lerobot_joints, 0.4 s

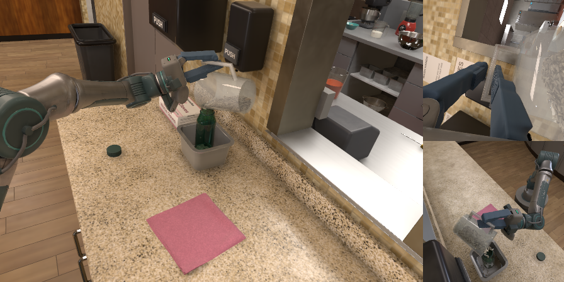R joints -38 30 81 -125 68 39, 727 309 379, 89 -27 36, 37 -2 -93, 13. Torso joints 19. Camera 304 -372 668, 44 69 -57, 87 -48 9
{"j1.pos": -38.4, "j2.pos": 30.0, "j3.pos": 80.6, "j4.pos": -124.6, "j5.pos": 68.2, "j6.pos": 39.4, "grip.pos": 14, "t1.pos": 19.3}

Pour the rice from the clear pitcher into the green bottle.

{"j1.pos": -39.1, "j2.pos": 39.5, "j3.pos": 52.9, "j4.pos": -95.5, "j5.pos": 59.8, "j6.pos": -7.8, "grip.pos": 0, "t1.pos": 19.4}
